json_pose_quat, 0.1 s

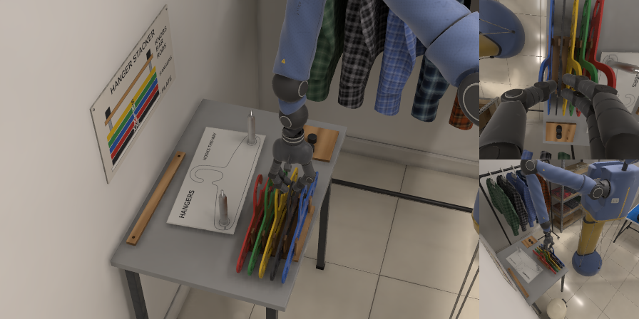R 208 -701 989, 0 0 -100, 53 -85 0, 8, tips 0 -16 176, 15 15 178, -15 15 178. Base. Camera 1211 302 2504, -45 -55 -71, -75 66 -3
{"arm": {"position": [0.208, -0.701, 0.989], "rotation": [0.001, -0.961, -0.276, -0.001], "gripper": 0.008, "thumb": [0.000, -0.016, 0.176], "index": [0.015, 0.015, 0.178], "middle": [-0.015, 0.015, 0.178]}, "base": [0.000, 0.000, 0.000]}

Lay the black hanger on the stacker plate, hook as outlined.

{"arm": {"rotation": [0.002, -0.961, -0.276, -0.001], "gripper": 0.000, "thumb": [0.000, 0.004, 0.168], "index": [0.015, -0.002, 0.170], "middle": [-0.015, -0.002, 0.170]}}
